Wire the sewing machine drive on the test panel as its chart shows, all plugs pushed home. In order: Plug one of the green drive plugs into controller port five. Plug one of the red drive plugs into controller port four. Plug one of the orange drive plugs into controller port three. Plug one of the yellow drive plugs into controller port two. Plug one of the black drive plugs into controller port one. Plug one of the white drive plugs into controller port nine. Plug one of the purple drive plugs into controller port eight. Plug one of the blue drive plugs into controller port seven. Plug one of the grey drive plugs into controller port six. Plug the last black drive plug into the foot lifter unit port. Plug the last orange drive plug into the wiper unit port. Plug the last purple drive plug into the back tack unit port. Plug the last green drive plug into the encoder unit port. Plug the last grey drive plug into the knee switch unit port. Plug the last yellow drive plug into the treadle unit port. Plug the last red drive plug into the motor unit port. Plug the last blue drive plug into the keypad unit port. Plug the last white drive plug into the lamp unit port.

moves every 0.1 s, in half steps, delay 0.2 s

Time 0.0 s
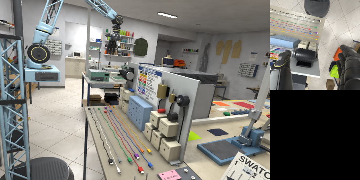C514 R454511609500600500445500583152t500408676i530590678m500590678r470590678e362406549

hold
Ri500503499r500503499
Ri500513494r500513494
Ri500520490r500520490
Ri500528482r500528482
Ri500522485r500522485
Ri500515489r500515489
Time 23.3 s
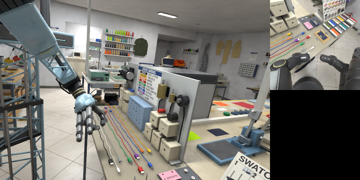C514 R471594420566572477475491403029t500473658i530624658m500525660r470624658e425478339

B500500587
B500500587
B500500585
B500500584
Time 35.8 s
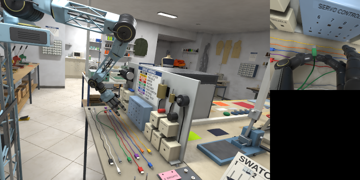C514 R476617538560578519544488411007t500482659i530596676m500513661r470595676e483476468

R562518418500530500500
R562522428500520500500
R561524438500512500500
R558528450499500498500
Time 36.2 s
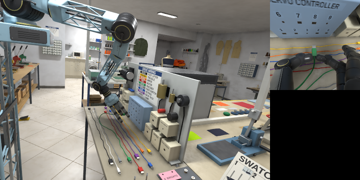C514 R489621520562578505524488404007t500482659i530596676m500513661r470595676e483478455

R556532461499492498500
R554534470498486501500
R552530476500486500500
R542518488500490500500
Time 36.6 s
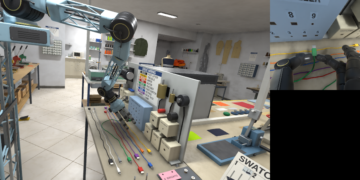C514 R501627511563577506524487404007t500482659i530596676m500513661r470595676e483478447

R530508498
R518500505
hold
hold
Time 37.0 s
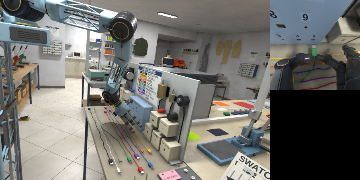C514 R509630509562578509530487406007t500482659i530596676m500513661r470595676e483478445

hold
R506500501503498500500e499500484
R512500504507496503500
R516498506508496501500
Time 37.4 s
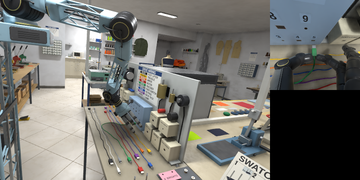C514 R509630509562578509530487406007t500482659i530596676m500513661r470595676e483478445

R516498509508496501500
R513500508507496503500
R512500506
R511498505
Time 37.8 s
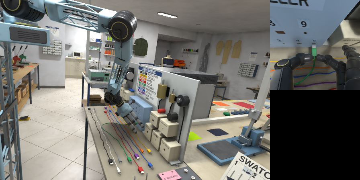C514 R512630511561578515533492406007t500482659i530596676m500513661r470595676e482478441

R508498501
R507498503
hold
hold
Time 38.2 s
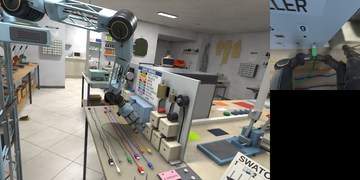C514 R514630511560578516533493406007t500482659i530596676m500513660r470595676e482477441

hold
R502500503499500498500
R502500503499502498500
R502500503498502497500
R504500502496502498500
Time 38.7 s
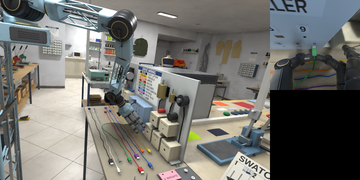C514 R514630511560578516533493406007t500482659i530596676m500513660r470595676e482477441

R504500502496502498500
hold
R504500499497502500500
R504500499496504498500
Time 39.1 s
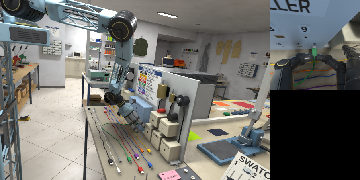C514 R514630512561578513532491406007t500482659i530596676m500513660r470595676e482477443

R506500501
R506500501496504498500
hold
R506500501496502498500
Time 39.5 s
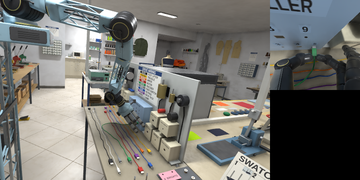C514 R514630512562577511530489405007t500482659i530596676m500513660r470595676e483478445

R507500500496502498500
R507500500496504498500
R507500500496504498500
hold
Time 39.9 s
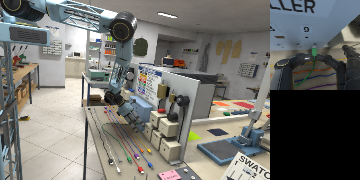C514 R514630512563577508529487405007t500482659i530596676m500513660r470595676e483478447

R507500500496502498500
R507500500496504498500
R507500500496504498500
R507500500496504498500
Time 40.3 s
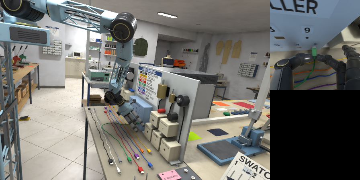C514 R514630512564577506528485405007t500482659i530596676m500513661r470595676e483478449

hold
R509500499496504498500
R509500499496504498500
R509500499496504498500
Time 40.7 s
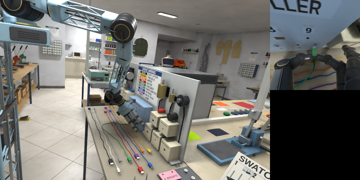C514 R514630512565576503526482405008t500482659i530596676m500513661r470595676e483478451

R513500501
R518498502
R521496502
R524496503
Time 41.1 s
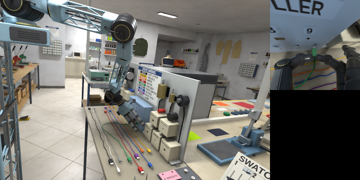C514 R515630512565576501524481405008t500482658i530596676m500513661r470595676e483478453

R524498503
R525500504
R523504506
R519504503
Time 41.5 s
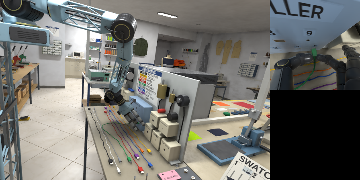C514 R515630512565576501524481405008t500483658i530596676m500514661r470595676e483478454

R517504503499500498500
R516504501
R510502500
R504500499
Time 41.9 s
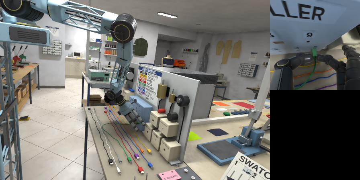C514 R516630513565576501524480405008t500483658i530596676m500514661r470595676e483478454

R500500497
R498500497
R498500497
R497500495
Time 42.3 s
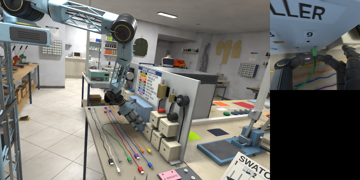C514 R516630513565576501524480405008t500483658i530596676m500514661r470595676e483478454

hold
hold
R498500497t500510494m500484490
Rt500499500m500499500
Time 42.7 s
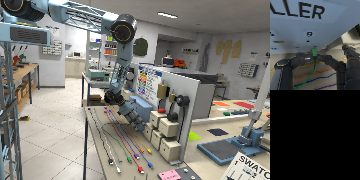C514 R516630513566576501524480405007t500483658i530596676m500513661r470595676e483478454

Rm500501500
Rt500499500
Rt500499500m500502500
Rt500499500i500502499m500503500r500502499
R500500500t500495500i500504498m500506500r500504498
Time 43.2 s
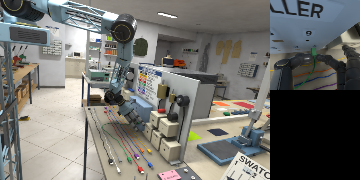C514 R516630512565576500524480405009t500481658i530596676m500514661r470595676e483478454

Rt500491499i500515492m500508499r500516492
Rt500493500i500520488m500507499r500520489
Rt500497500i500519488r500516490
Ri500515489r500515489
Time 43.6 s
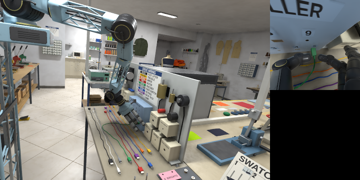C514 R516630512565576500524480405021t500476658i530604672m500520661r470604671e483478454

Ri500509492r500510492
Ri500506495r500508494
Rr500504497
hold
